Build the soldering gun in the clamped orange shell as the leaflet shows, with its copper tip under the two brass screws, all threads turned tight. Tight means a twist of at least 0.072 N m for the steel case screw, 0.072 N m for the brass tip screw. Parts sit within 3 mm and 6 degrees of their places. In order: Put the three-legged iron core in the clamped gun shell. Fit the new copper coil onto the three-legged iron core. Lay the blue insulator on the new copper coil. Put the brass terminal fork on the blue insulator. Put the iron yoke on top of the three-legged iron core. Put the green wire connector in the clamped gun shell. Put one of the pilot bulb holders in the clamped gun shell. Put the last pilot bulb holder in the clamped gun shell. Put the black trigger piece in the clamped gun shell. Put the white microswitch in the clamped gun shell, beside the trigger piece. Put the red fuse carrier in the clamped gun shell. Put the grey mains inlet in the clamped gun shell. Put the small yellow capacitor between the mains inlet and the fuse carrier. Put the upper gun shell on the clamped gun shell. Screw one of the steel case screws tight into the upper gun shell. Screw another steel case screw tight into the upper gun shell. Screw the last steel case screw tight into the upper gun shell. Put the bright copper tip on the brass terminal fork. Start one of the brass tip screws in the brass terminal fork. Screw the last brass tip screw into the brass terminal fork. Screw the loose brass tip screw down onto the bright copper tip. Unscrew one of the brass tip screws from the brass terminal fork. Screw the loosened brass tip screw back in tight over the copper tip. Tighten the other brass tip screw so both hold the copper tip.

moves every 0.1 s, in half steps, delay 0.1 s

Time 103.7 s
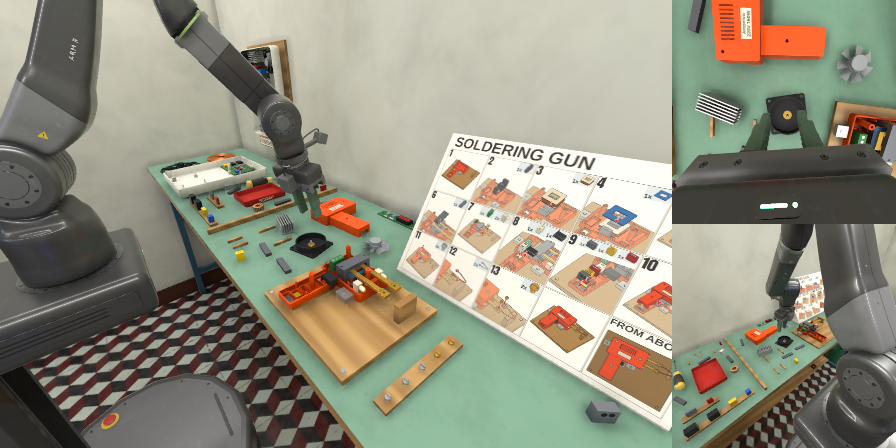C528 R481583423514597517578500438036e422448404

R470500626493484507500
R470500626494484505500
R470500626494484505500
R470498626494484505500
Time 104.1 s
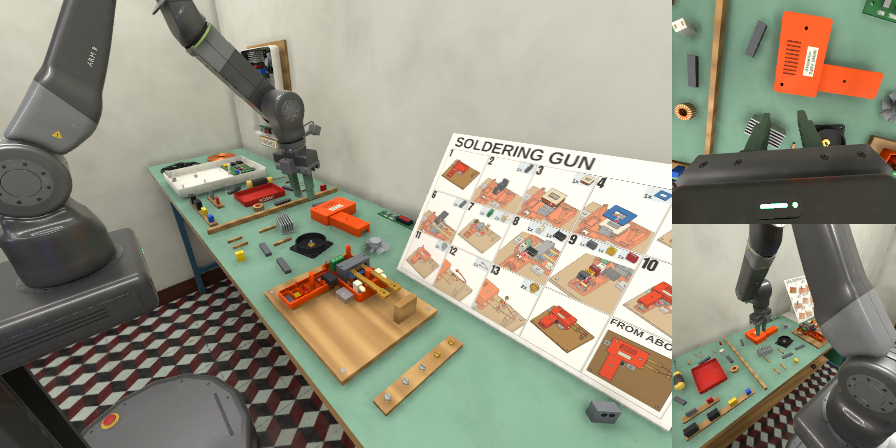C528 R474583450508599512585500447036e418452419

R472500627492484504500
R473500625492484504500
R473504623492486504500
R474512614492486504500
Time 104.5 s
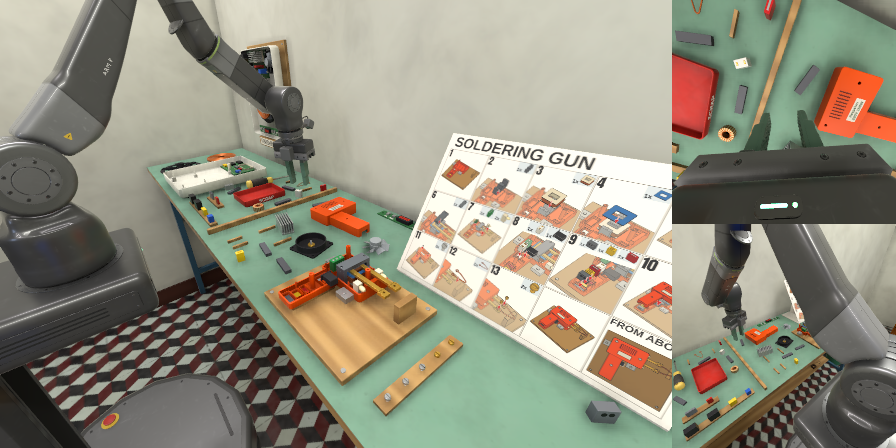C528 R468583477504600507591500458036e415460433

R476522600492484504500
R485532567495486504500
R493534534496490502500
R498520510499494502500
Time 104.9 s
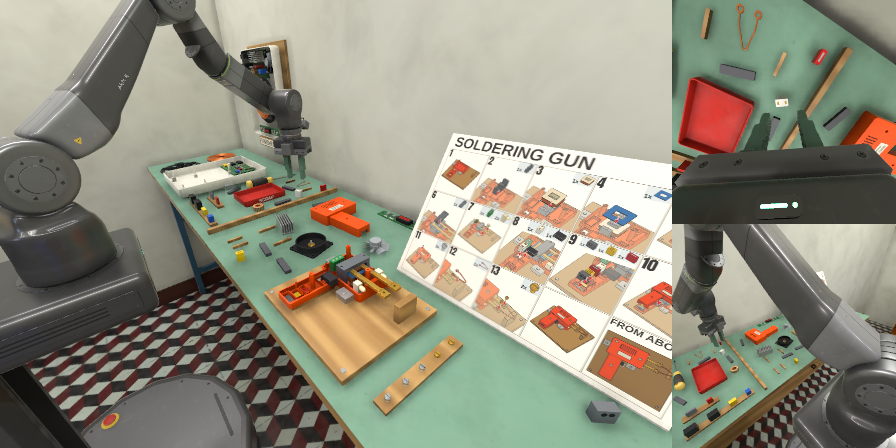C528 R464589496501600501594500467036e414471445

R499506502
R500498497
R500498497500500500500
R500498497
hold
